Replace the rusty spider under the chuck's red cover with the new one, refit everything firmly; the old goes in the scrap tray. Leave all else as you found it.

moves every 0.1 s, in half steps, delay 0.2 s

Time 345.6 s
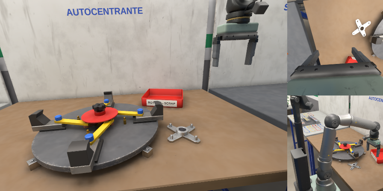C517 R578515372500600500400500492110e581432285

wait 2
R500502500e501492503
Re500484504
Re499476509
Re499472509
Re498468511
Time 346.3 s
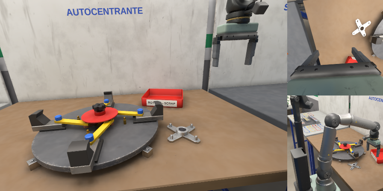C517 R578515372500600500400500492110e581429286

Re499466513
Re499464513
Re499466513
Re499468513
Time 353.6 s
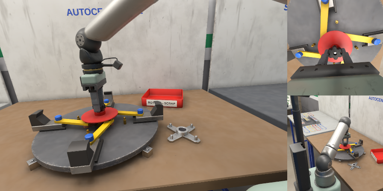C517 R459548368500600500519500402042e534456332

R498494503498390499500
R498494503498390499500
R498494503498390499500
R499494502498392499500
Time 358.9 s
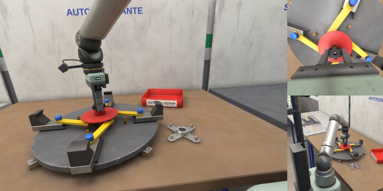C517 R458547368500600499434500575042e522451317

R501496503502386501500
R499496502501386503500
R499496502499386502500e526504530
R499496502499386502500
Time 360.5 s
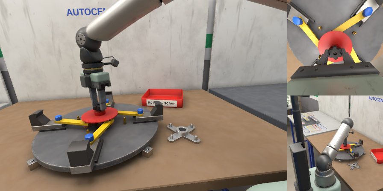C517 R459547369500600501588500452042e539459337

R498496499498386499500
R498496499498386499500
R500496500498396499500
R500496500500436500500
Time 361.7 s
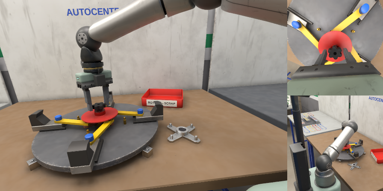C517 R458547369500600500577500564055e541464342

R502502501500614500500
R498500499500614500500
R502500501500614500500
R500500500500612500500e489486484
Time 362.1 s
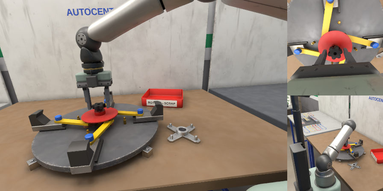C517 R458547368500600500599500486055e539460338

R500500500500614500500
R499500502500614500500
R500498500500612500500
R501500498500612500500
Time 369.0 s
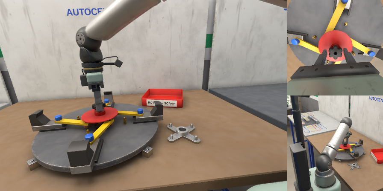C517 R459547369500600500512500401055e534455331

R500500500500614500500
R500500500500614500500
R500500500500612500500
R500500500500612500500
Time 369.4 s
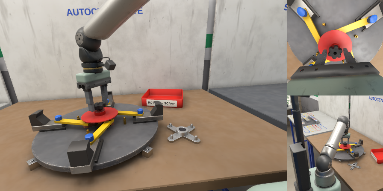C517 R458547368500600500432500427055e530452325

R500500500500614500500
R500500500500614500500
R500500500500612500500
R500500500500612500500e485496482
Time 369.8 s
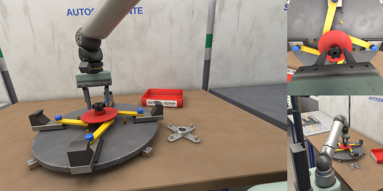C517 R458547369500600500400500505055e525451320

R500500500500614500500
R500500500500614500500
R500500500500604500500
R500500500500564500500
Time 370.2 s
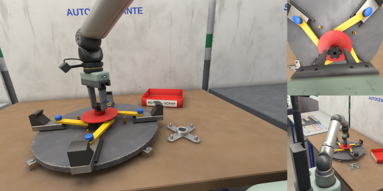C517 R458547368500600500449500586055e521451315

R500502500500522500500
hold
R500500500
R500498500500500500460
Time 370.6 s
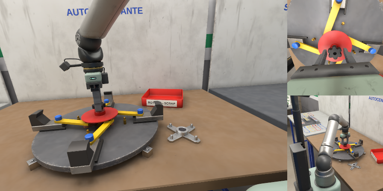C517 R458547369500600500476500597055e520451314

R500500500500500500460
R500500500500500500460
R499500502500498500490
R499500502500490500490
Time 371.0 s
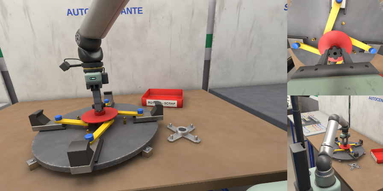C517 R458547368500600500476500597042e520451314

R502498501502452501490
R502496501502410501500
R502496501500390500500
R499496502500386500500
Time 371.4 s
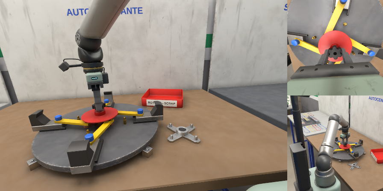C517 R458547368500600500452500588042e522450316

R499496502502386501500
R499496502502386501500
R499496502500386500500
R499496502499386502500
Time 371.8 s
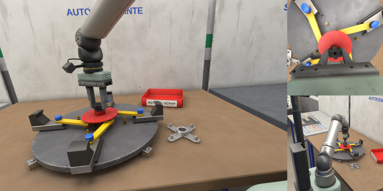C517 R459547368500600500402500519042e526451320

R499496502499386502500e526506527
R499496502499386502500
R499496502499388502500
R499496502499388502500
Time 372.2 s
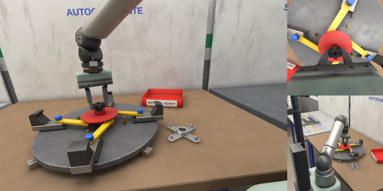C517 R459547368500600500422500437042e530452326

R499496502499386502500
R497496501499386502500
R497496501499386502500
R497496501499386502500
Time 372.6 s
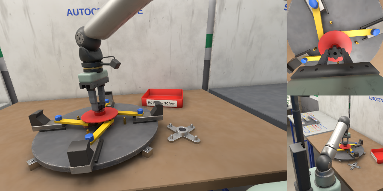C517 R459547368500600500509500400042e534455331

R497496501499386502500e519518526
R498496499499386502500
R498496499498388499500
R498496499498388499500
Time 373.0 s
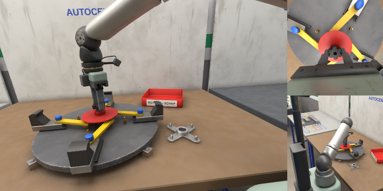C517 R459547368500600500576500434042e538458336

R498496499498386499500
R500496500498386499500
R500496500498386499500e514524523
R500496500498394499500
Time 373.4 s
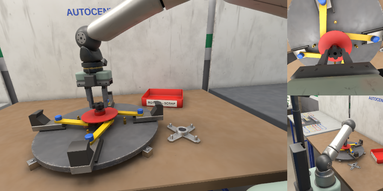C517 R459547369500600500599500515042e541462340

R500496500498436499500
R500496500500478500500
hold
hold
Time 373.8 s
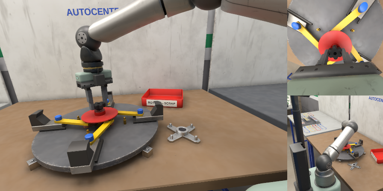C517 R458547368500600500572500570042e542465343

R500498500500500500513
R500500500500508500500
R500500500500548500500
R501502498498592499500
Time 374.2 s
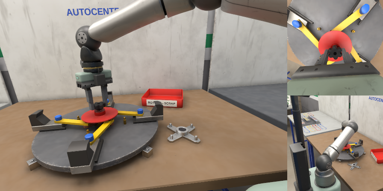C517 R458546369500600500573500568055e542465343

R499500497498610499500
R500502500501614498500
R500500500501614498500e487486483
R500500500500612500500
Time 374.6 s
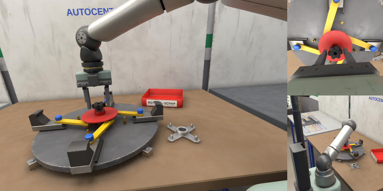C517 R458547369500600500600500497055e539461339

R500500500500612500500
R501500498500614500500
R500500500500614500500
R499500502500614500500
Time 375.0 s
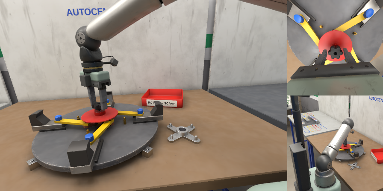C517 R458547368500600500562500422055e537457335

R500500500500614500500
R500498500500612500500
R501500498500612500500
R500500500500614500500
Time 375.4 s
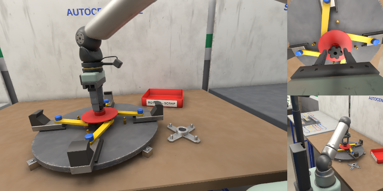C517 R458547369500600500469500405055e533454329

R500500500500614500500e485494482
R500500500500614500500
R500500500500612500500
R500498500500612500500
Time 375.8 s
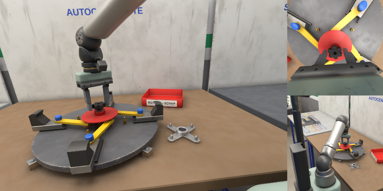C517 R459547369500600500412500453055e529452325

R500500500500612500500
R500500500500612500500
R500500500500614500500
R500500500500614500500
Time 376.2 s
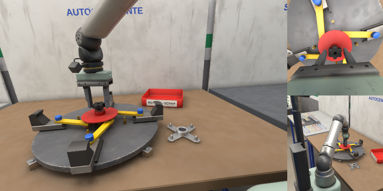C517 R459547368500600500407500536055e525451319

R500500500500612500500
R500500500500604500500
R500500500500566500500
hold
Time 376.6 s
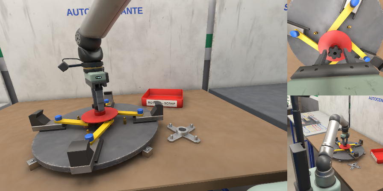C517 R458547368500600500466500594055e520451314

hold
hold
R500500500500500500460
R500500500500500500460
R500500500500500500460
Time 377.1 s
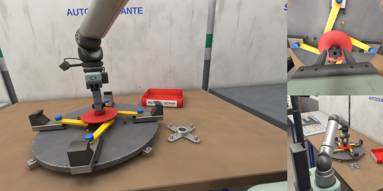C517 R458547368500600500475500597055e520451313

R500500500500500500490
R500500500500474500490
R499496502500428500490
R499496502500398500500
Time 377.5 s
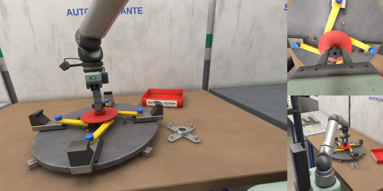C517 R458546368500600500473500596042e520451314

R499496502500392500500
R499496502500390500500e525500529
R499496502500388500500
R499496502500390500500
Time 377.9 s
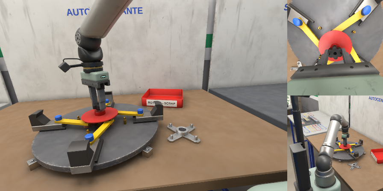C517 R459546368500600500414500551042e525451319

R499496502500390500500
R499496502500388500500
R499496502500388500500
R499496502500390500500
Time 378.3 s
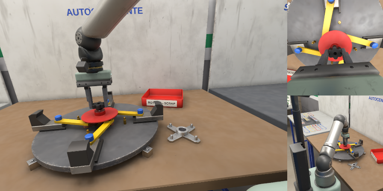C517 R459546368500600500409500459042e529452324

R499496502500390500500
R499496502500388500500
R499496502500388500500
R499496502500390500500
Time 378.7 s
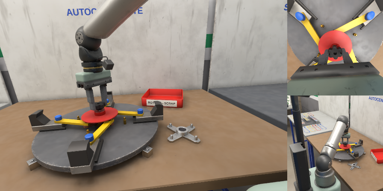C517 R459546368500600500461500408042e533453329

R499496502500390500500
R499496502500388500500
R499496502500388500500e518518525
R499496502500390500500
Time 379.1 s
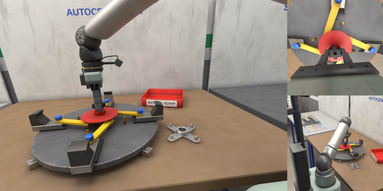C517 R459546368500600500543500410042e536456334

R500496500500390500500
R500496500500390500500
R500498500498388499500
R498500499500414500500
